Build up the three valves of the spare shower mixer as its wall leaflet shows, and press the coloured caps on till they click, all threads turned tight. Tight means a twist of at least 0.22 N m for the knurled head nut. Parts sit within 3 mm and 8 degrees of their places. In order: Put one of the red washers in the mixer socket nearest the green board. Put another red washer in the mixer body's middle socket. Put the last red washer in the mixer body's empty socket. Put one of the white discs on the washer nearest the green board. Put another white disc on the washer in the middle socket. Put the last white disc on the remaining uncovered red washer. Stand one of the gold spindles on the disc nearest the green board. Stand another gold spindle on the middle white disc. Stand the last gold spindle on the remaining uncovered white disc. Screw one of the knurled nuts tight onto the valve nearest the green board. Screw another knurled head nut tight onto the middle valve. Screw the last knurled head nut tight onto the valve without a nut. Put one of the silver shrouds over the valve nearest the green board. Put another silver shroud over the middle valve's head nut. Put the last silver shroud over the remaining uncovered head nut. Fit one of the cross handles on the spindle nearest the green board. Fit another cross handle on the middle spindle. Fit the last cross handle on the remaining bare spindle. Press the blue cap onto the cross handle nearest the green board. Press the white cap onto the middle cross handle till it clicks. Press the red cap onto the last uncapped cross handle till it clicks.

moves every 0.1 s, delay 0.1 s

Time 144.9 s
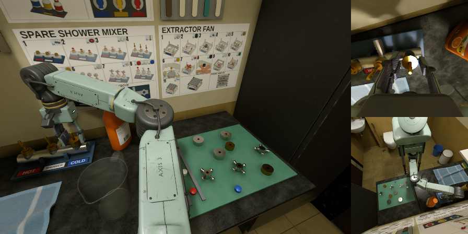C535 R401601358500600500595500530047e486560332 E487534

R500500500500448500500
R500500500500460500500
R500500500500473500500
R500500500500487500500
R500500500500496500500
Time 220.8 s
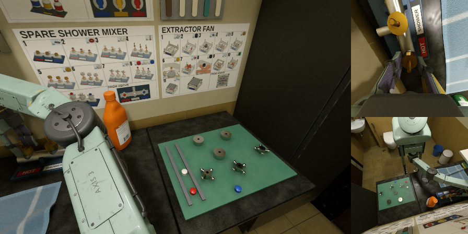C535 R363600346500600500492500400037e447554315 E487534

R500502500500542500500
R500502501500529499500
R500502501500514500500
R500502500500505500500
hold
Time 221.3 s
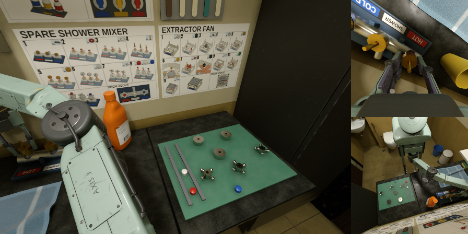C535 R363600346500600500433500426037e447553314 E487534

hold
R500502500500500500510
hold
hold
hold
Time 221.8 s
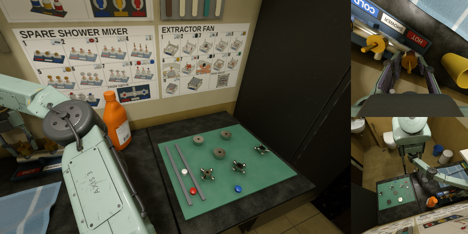C535 R363601346500600500432500426047e447553314 E487534

R500499500500491500500
R500500501500476500500
R500500500500462500500
R500500500500452500500
R500500500500447500500
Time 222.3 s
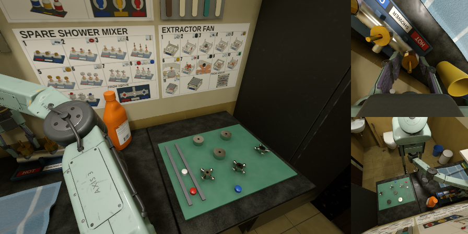C535 R363600346500600500468500405047e447554315 E487534

R500500500500445500500
R500500500500444500500
R500500500500445500500
R500501500500444500500
R500500500500445500500
